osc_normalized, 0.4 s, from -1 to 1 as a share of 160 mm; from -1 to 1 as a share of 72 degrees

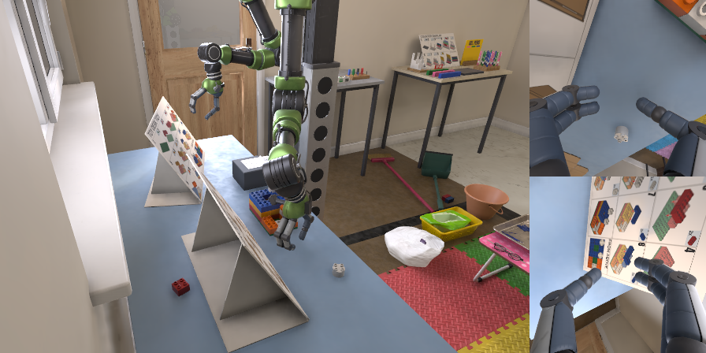R 269 -172 207, 53 10 -84, 84 -2 54, 46, tips 0 -32 146, 12 31 147, -12 32 147. L 223 542 41, 7 15 -99, -90 -42 -13, 45, tips 0 32 130, 12 -30 130, -12 -30 130. Base. Camera 629 1199 660, -38 -80 -47, -91 42 1

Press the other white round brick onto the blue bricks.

[0.000, 0.000, 0.000, 0.000, 0.000, 0.000, 0.27, 0.000, 0.000, 0.000, 0.000, 0.000, 0.000, 0.000, 0.000, 0.000, -0.080, 0.335, -0.024, -0.013, -0.092, 0.507, 0.28, 0.000, 0.000, 0.000, 0.000, 0.000, 0.000, 0.000, 0.000, 0.000, 0.000, 0.000, 0.000]
